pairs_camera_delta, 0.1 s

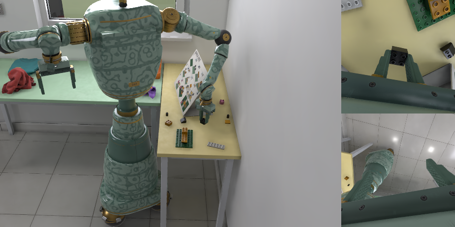R -449 -103 1373, -2 83 56, -91 22 -35, 110. L 193 36 1990, -2 82 58, -73 -40 55, 30. Base. Camera 1233, 2 -82 -57

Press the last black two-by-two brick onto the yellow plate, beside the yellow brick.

L: position x=-40 y=+11 z=-36 rotation rx=-0.1 ry=-11.2 rz=-7.6 grip=-10 | base forward=+0 left=+0 turn_left=+0.0
